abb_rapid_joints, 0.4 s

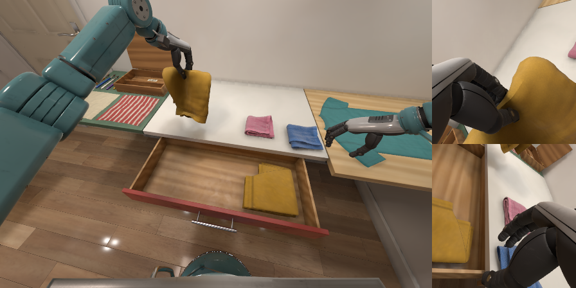R joints 0 104 -2 107 -54 44 135, 452 -393 270, 0 0 -100, 67 74 0, 50, tips 15 14 124, 21 79 126, 4 79 125. L joints 97 16 -54 53 68 -74 -4, 707 112 384, 5 -4 -100, -82 57 -7, 3, tips 18 -39 124, 22 -57 126, 5 -56 125. Torso joints 242. Base. Head 0 50. Camera 172 0 624, 64 0 -77, 0 -100 0
T_ROB_R: MoveAbsJ [-0.3,103.8,-1.5,107.4,-54.1,44.2,135.0], vmax, fine, tool0;
T_ROB_R: g_MoveTo 50.1;
T_ROB_R: Set_thumb [14.8,14.2,124.2];
T_ROB_R: Set_index [21.1,79.1,125.5];
T_ROB_R: Set_middle [4.0,79.5,125.2];
T_ROB_L: MoveAbsJ [96.5,15.7,-54.1,52.7,67.5,-73.6,-4.5], vmax, fine, tool0;
T_ROB_L: g_MoveTo 3.1;
T_ROB_L: Set_thumb [17.5,-38.6,123.8];
T_ROB_L: Set_index [22.0,-57.3,125.7];
T_ROB_L: Set_middle [5.2,-56.2,125.1];
Set_torso [242.1];
Set_base [0.0,0.0,0.0];
Set_head [-0.1,50.0];

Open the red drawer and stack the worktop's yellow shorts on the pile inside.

T_ROB_R: MoveAbsJ [-0.2,103.9,-1.6,107.6,-54.2,44.0,135.1], vmax, fine, tool0;
T_ROB_R: g_MoveTo 50.2;
T_ROB_R: Set_thumb [14.9,14.0,124.2];
T_ROB_R: Set_index [21.0,78.8,125.5];
T_ROB_R: Set_middle [4.1,79.8,125.1];
T_ROB_L: MoveAbsJ [96.5,15.8,-54.1,52.7,67.6,-73.7,-4.5], vmax, fine, tool0;
T_ROB_L: g_MoveTo 0.0;
T_ROB_L: Set_thumb [20.5,-75.3,103.7];
T_ROB_L: Set_index [18.9,-30.7,112.2];
T_ROB_L: Set_middle [5.0,-43.4,118.8];
Set_base [24.2,-105.1,4.7];
